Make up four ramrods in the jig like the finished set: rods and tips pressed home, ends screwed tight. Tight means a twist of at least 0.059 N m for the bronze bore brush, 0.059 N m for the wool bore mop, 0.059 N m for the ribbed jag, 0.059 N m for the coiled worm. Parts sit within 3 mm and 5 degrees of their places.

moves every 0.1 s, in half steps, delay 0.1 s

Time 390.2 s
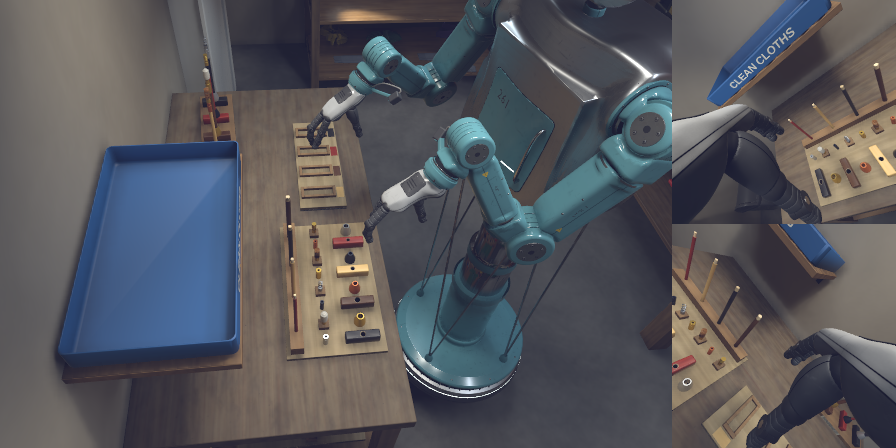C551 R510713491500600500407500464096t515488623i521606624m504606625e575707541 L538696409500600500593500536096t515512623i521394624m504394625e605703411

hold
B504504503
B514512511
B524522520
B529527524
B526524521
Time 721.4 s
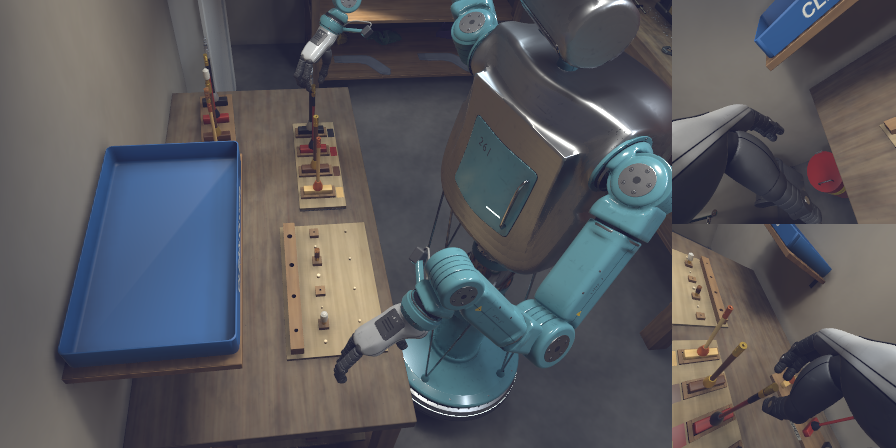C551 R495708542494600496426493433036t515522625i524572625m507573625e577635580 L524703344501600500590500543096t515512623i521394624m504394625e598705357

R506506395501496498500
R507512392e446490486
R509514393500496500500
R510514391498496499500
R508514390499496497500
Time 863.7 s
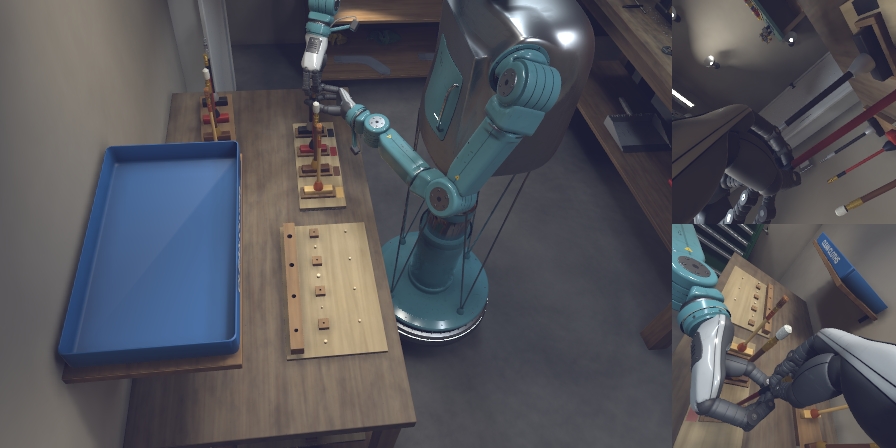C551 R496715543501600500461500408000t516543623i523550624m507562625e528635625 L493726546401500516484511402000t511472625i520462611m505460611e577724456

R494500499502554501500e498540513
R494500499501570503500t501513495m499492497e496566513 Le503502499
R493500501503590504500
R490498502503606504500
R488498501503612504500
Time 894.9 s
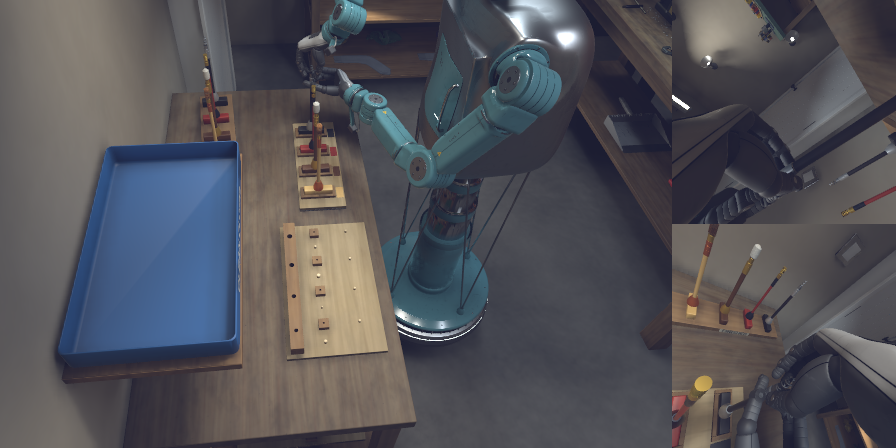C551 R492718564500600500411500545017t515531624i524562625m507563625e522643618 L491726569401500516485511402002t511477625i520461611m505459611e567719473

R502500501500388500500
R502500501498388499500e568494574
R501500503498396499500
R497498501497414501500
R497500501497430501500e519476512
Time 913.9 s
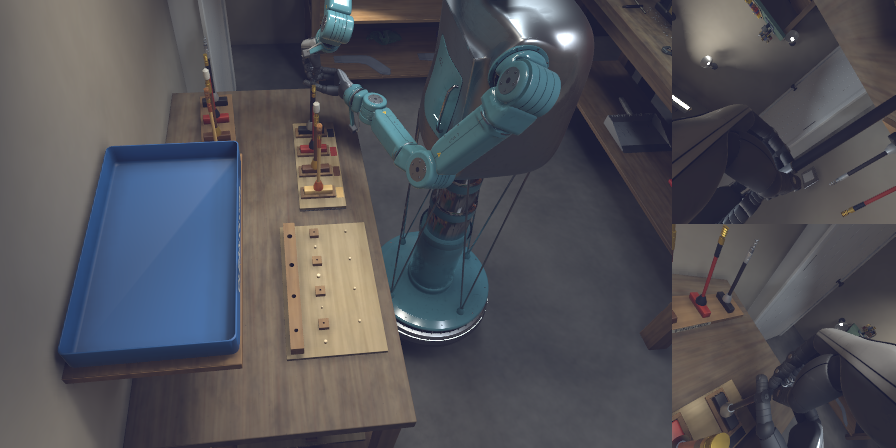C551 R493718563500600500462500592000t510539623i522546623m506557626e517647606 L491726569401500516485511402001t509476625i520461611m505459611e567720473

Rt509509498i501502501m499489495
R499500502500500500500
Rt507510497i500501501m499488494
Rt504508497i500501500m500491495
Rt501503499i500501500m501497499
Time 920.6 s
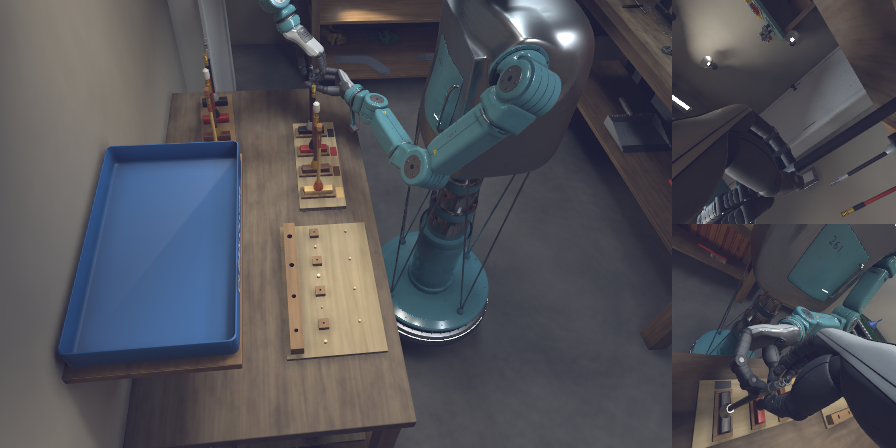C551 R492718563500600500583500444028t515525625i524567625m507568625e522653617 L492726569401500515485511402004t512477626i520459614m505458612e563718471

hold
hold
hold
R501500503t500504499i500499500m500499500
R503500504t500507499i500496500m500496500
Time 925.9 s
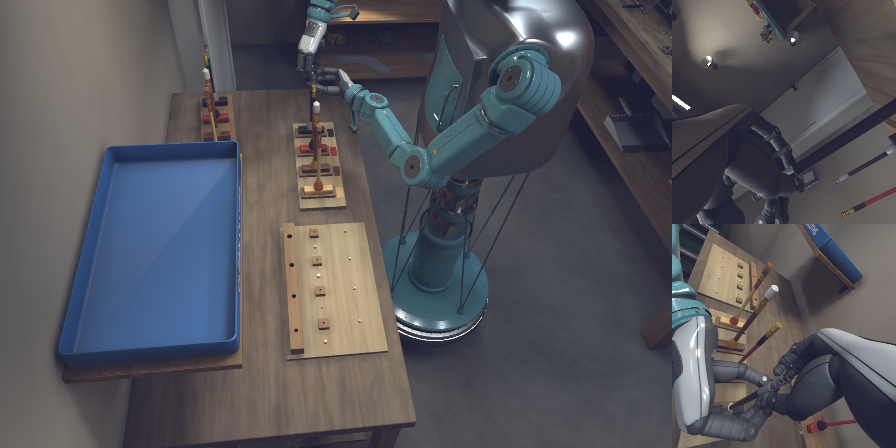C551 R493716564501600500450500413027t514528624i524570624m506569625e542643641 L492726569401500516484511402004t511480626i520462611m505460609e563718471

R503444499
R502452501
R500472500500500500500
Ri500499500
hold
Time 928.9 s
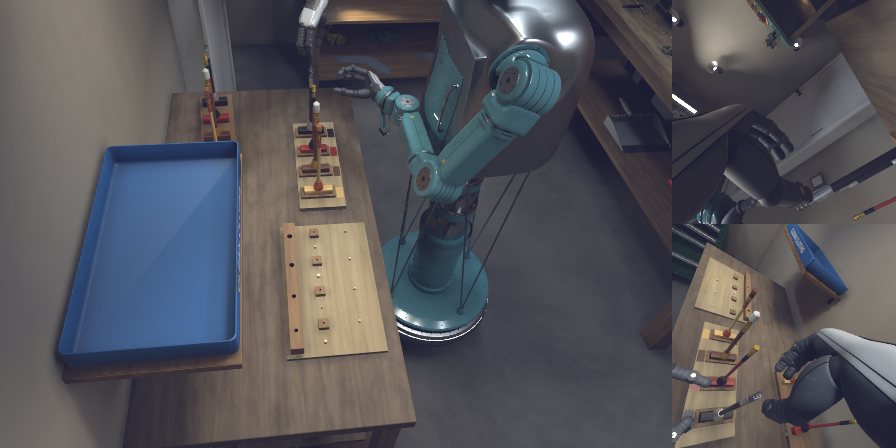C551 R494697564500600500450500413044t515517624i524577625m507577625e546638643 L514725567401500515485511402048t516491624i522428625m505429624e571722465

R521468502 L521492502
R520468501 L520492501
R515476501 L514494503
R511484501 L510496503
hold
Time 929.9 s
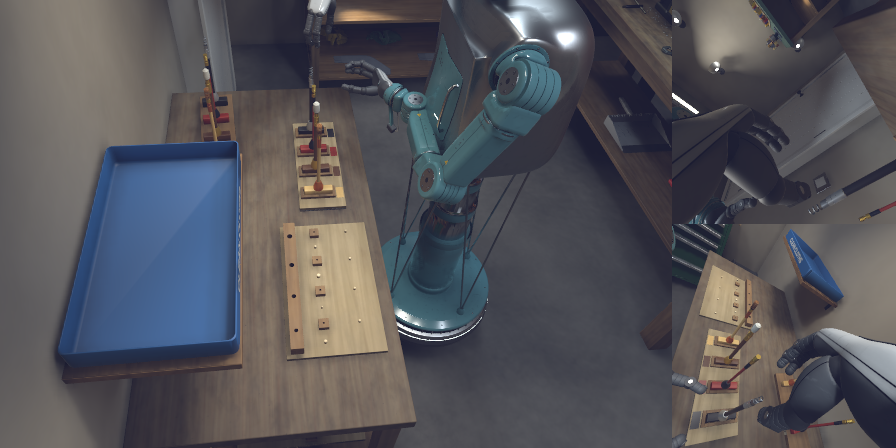C551 R499689565500600500450500413057t515511624i524582625m507583625e550637646 L519723568401500515485511402057t516489624i521417626m504417626e573723465

hold
hold
hold
hold
hold
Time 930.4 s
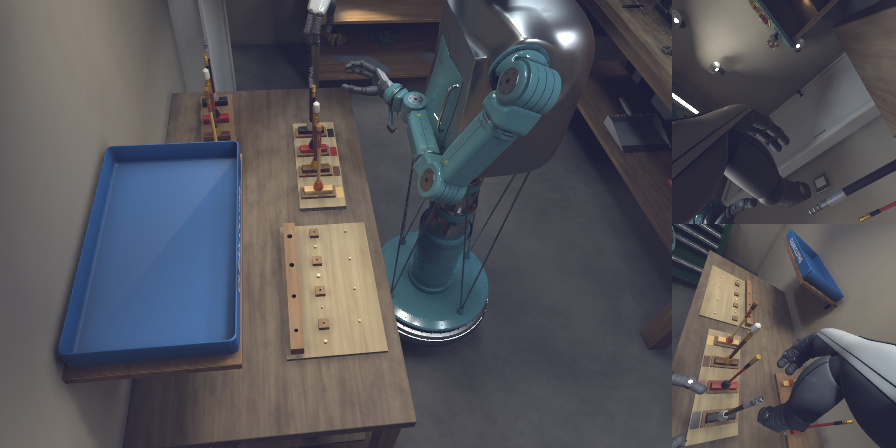C551 R499689565500600500450500413057t515511624i524582625m507583625e550637646 L519723568401500515485511402057t516489624i521417626m504417626e573723465

done
